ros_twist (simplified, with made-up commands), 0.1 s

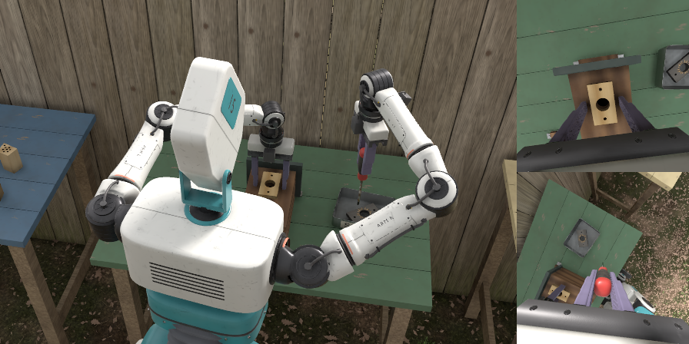R 440 -290 363, 0 -1 -100, -89 -46 0, 29. L 516 -15 146, -1 0 -100, 14 -99 0, 76. Base. Camera -804 -384 1489, 69 21 -69, 30 -95 0

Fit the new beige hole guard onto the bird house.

right_twist: {linear: {x: 0.000, y: 0.000, z: 0.000}, angular: {x: 0.00, y: 0.00, z: 0.00}}
right_gripper: {position: 0.000}
left_twist: {linear: {x: 0.002, y: 0.000, z: 0.089}, angular: {x: 0.00, y: 0.00, z: 0.00}}
left_gripper: {position: 0.076}
cmd_vel: {linear: {x: 0.000, y: 0.000}, angular: {z: 0.00}}
